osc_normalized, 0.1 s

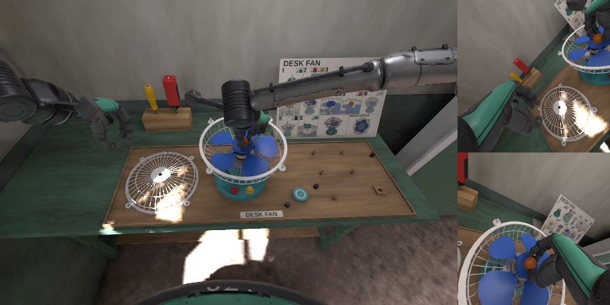R 469 -41 1029, 1 0 -100, 92 -39 1, 21, tips 11 28 124, 24 63 126, 6 63 125, -10 41 58, -21 41 52. L 410 254 1090, 0 0 -100, -98 22 0, 23, tips 15 -28 124, 24 -66 125, 7 -65 126, -10 -40 66, -21 -39 60. Base. Head 0 49. Camera 87 1 1428, 64 0 -77, 0 -100 0

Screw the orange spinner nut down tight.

[-0.001, 0.003, 0.001, 0.000, -0.004, -0.325, 0.89, 0.000, 0.000, 0.000, 0.000, 0.000, 0.000, 0.000, 0.000, 0.000, 0.000, 0.000, 0.000, 0.000, 0.000, 0.000, 0.000, 0.000, 0.000, 0.000, 0.000, 0.000, 0.53, 0.000, 0.000, 0.000, 0.000, 0.000, 0.000, 0.000, 0.000, 0.000, 0.000, 0.000, 0.000, 0.000, 0.000, 0.000, 0.000, 0.000, 0.000, 0.000, 0.000]
